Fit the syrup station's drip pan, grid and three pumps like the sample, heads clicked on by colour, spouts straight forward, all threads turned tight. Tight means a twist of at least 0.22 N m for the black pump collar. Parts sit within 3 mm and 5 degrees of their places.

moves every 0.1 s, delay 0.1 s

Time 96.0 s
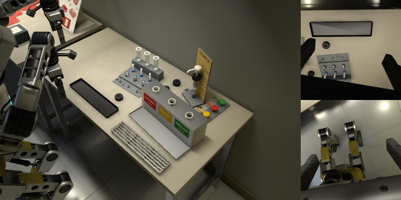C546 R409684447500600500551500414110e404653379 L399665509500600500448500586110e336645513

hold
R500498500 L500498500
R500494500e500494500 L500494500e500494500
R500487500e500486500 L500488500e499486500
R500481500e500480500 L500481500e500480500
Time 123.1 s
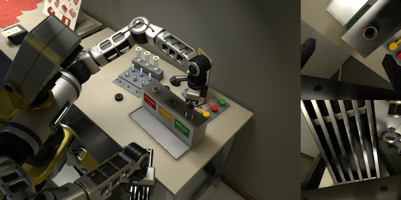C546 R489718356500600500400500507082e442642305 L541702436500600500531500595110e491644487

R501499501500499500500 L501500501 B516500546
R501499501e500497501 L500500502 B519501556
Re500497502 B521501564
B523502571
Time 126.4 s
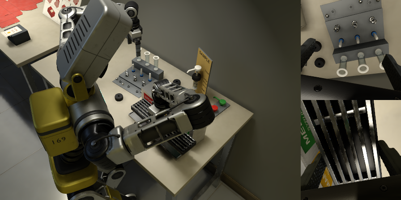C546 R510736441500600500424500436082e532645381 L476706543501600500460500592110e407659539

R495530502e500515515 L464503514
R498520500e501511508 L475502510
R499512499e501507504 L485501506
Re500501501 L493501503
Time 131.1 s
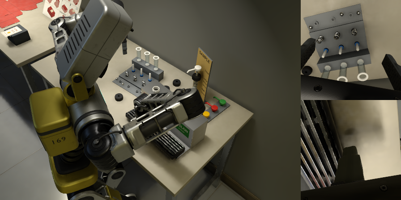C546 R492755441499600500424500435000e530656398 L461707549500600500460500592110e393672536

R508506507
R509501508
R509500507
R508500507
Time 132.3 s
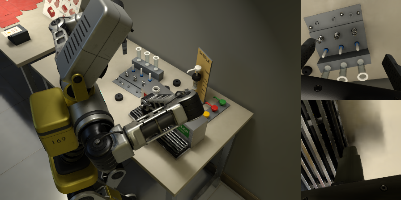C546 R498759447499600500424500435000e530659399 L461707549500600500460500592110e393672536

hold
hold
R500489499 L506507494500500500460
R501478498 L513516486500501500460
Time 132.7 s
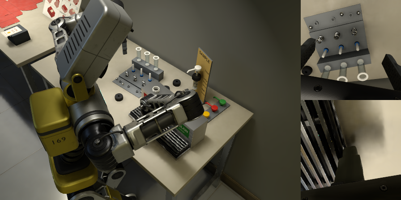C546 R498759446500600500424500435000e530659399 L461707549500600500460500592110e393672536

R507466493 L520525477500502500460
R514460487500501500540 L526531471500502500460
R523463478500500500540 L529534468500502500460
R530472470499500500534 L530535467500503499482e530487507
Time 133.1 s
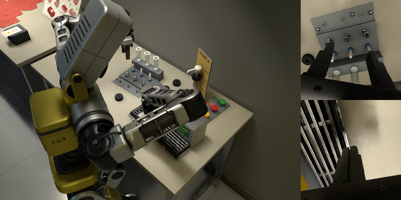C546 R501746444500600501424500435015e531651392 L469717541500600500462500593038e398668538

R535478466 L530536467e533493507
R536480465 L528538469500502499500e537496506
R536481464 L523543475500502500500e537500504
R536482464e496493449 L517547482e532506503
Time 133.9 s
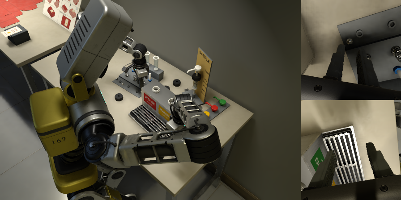C546 R530728415500600500424500435049e532642349 L486751522500600500467500594020e423667541

R536481464e489510461 L500507500e501506500
R536481464e487505468
R536481465e487504473
R536481465e488504477
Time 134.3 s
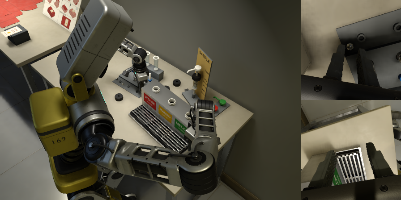C546 R545719400500600500424500435049e527646332 L486756522500600500467500594020e424669541

R535482465e490503482
R533482467
R529484472e496508490
R524487478e498509493
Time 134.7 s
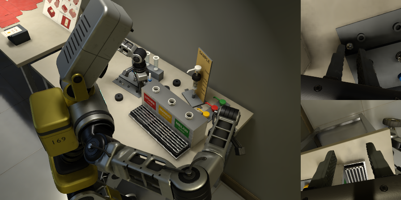C546 R560712385499600500424500435049e522648324 L486755522500600500467501594020e424669541

R516493484
R510495490
hold
hold
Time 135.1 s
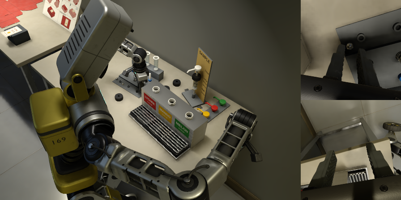C546 R567708378500600500424500435049e522650322 L486755522500600500467500594020e424670541

hold
R500500500
L500501500
L501506500
L502512500501500501500
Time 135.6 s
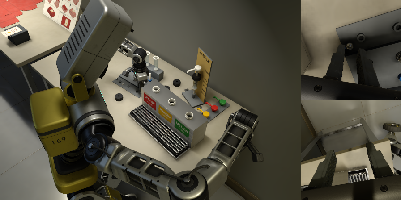C546 R568707377500600500424500435049e522650322 L486756522500600500467500594020e424670541

L502515500
L501515500
L500512501
L500508500
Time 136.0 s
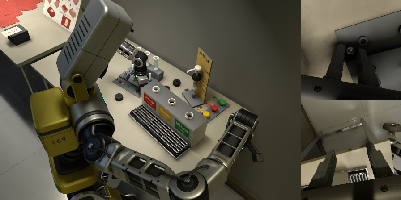C546 R568707377500600500424500435049e522650322 L487761522499600500467499594020e427671541

L500504500
hold
hold
L500500500500500500490
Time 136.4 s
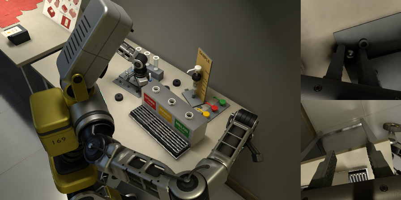C546 R568707377500600500424500435049e522650322 L487763522499600500467499594020e428672541

hold
L500500500500500500497
hold
L500498500
L500490500
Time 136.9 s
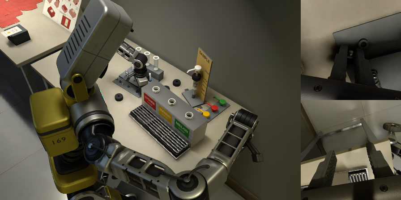C546 R568707377500600500424500435049e522650322 L487763522499600500467499594012e428672541

L502480502
L505467507500503500500
L508458513500506500500e491485500
L513456521500510500500
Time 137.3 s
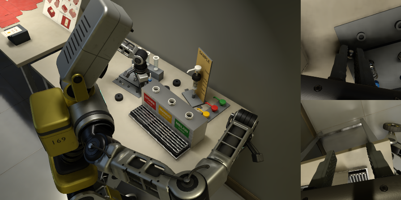C546 R568707377500600500424500435049e522650322 L487755523500600501468499595012e425670541

L516460528500512500500
L519463531500514500500
L519464531500514500500
L518466529500514500500
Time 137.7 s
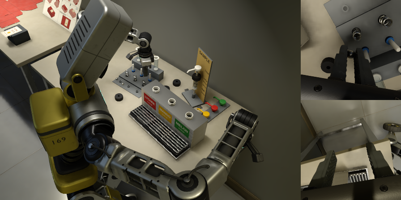C546 R568707377500600500424500435049e522650322 L494738534500600500485500599012e424665541

L517470528500513500500
L515480524500511500500
L514489522500509500500e515493497
L513496522501510501500
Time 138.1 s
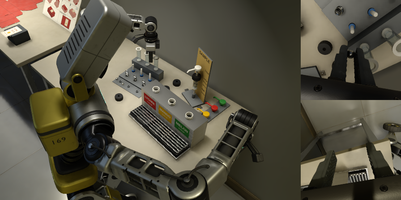C546 R568707377500600500424500435049e522650322 L501725546500600500503500600012e429662540

L513499522501510500500
L510503516500507500500
L507504510500504500500
L503503505501503500500
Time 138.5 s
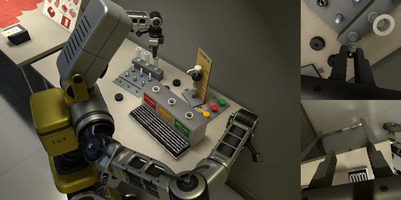C546 R568707377500600500424500435049e522650322 L506725554500600500516500599012e436661539

hold
hold
hold
L501503500500499499500
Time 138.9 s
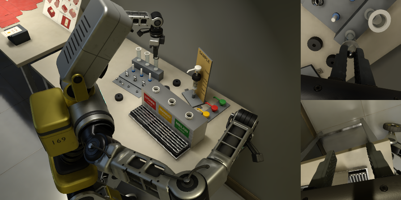C546 R568707377500600500424500435049e522650322 L507725556500600501519499598012e437661539

L502506500499499499500
L502507500
L501505500
L501503500
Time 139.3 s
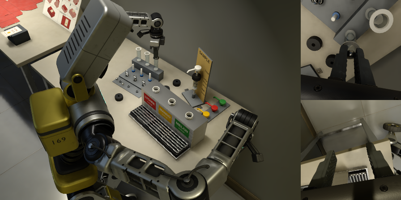C546 R568707377500600500424500435049e522650322 L507727556500600500518500598012e438662539

L500502500500500500508
hold
hold
hold
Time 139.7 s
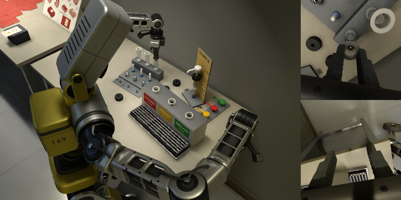C546 R568707377500600500424500435049e522650322 L508728556501600500518500598020e438663539

L500498500
L499490499500501500500
L497483497500503500511
L494485493500509500500
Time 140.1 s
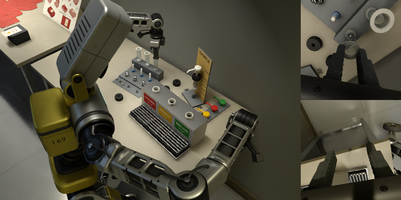C546 R568707377500600500424500435049e522650322 L507727556500600500518500598020e438662539

L491492489500514500500
L489499487500517500500
L487505485500518500500
L487508485500518501500e486500502
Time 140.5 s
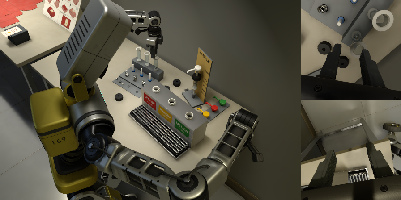C546 R568707377500600500424500435049e522650322 L504723551501600500536500593031e433661540

L488508486500517501500
L491508489500514500500
L491511491500511500500
L490518490499513500500
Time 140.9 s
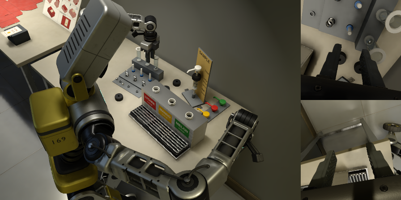C546 R568707377500600500424500435049e522650322 L499726546500600500557500582031e428662541

L489527487499516500500
L488532485500518500500
L487533485500518500500
L489529487500516500500
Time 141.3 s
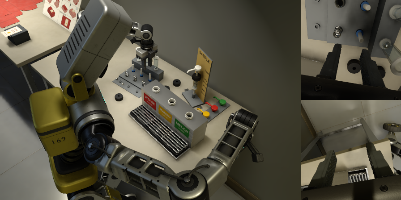C546 R568707377500600500424500435049e522650322 L494736540500600500574500567031e424665541

L491524489500513500500
L494517492500509500500
L496511495500505500500
hold
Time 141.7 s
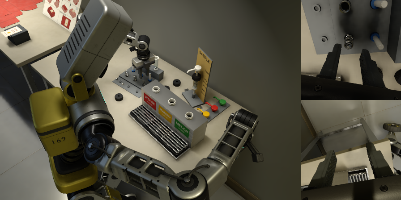C546 R568707377500600500424500435049e522650322 L491747536500600500586500552031e423669541

L499501500500501500500
hold
hold
L501509499e504500500
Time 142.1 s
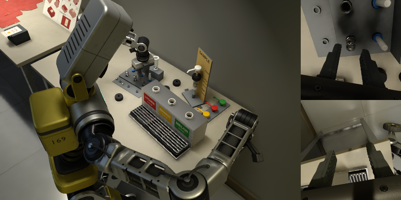C546 R568707377500600500424500435049e522650322 L490748535500600500587500549031e422669541

L502519499e509501499
L501520499
L501514500
L500507500
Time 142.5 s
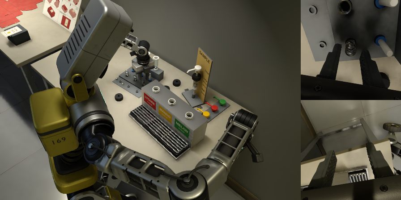C546 R568708377500600500424500435049e522651322 L490754535500600500587500549031e425670541

L500503500
hold
L500500500500500500483
hold
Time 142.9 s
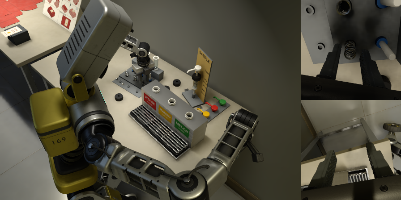C546 R568707377500600500424500435049e522650322 L491756535500600500587500549031e426670541

hold
hold
L500499500
L500491500500501500497
L501480502
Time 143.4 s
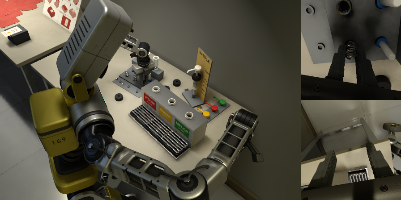C546 R568707377500600500424500435049e522650322 L491756535500600500587500549017e426670541

L505466506500504500500
L509457510500507500500
L512454515500511500500
L515455518500513500500e507486499
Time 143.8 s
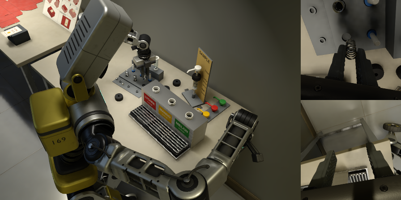C546 R568707377500600500424500435049e522650322 L492743537500600500590500544017e423667541

L518457521500515500500e514485498
L519459522500516500500e516486497
L518467522500517500500e518491497
L518476522500516500500e520492496
